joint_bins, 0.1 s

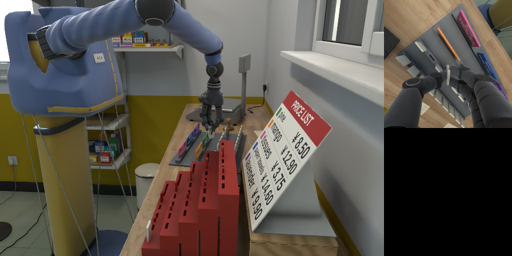R joints 105 25 -114 109 -67 10 31, 694 -41 150, -5 4 -100, -79 61 7, 0, tips 0 -11 176, 15 11 178, -15 11 178. Torso joints 836. Base. Camera 950 -1421 586, -23 92 -30, 97 24 -1

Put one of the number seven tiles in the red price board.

127 135 128 132 128 126 138 0 128 128 128 128 128 128 128 128 128 129 128 128 128
